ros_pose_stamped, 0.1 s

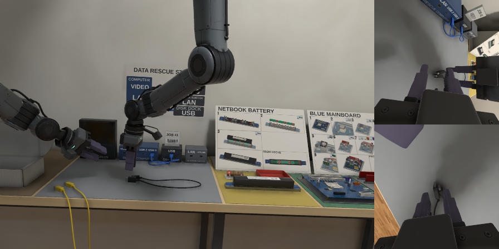R 268 -48 65, 1 10 -100, 100 -8 1, 26. L 269 66 103, 55 -64 -54, -14 -71 69, 33. Base. Camera -668 -209 411, 98 -4 -19, -3 -100 5
right_pose: {position: {x: 0.2676, y: -0.0476, z: 0.0646}, orientation: {x: -0.734, y: -0.678, z: -0.038, w: 0.032}}
right_gripper: {position: 0.0257}
left_pose: {position: {x: 0.2692, y: 0.0663, z: 0.1026}, orientation: {x: 0.876, y: 0.048, z: 0.295, w: 0.379}}
left_gripper: {position: 0.0327}
base: {forward: 0.0000, left: 0.0000, turn_left: 0.000}

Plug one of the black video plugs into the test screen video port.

right_pose: {position: {x: 0.2693, y: -0.0406, z: 0.0486}, orientation: {x: -0.731, y: -0.681, z: -0.038, w: 0.032}}
left_pose: {position: {x: 0.2694, y: 0.0665, z: 0.1027}, orientation: {x: 0.876, y: 0.048, z: 0.295, w: 0.379}}
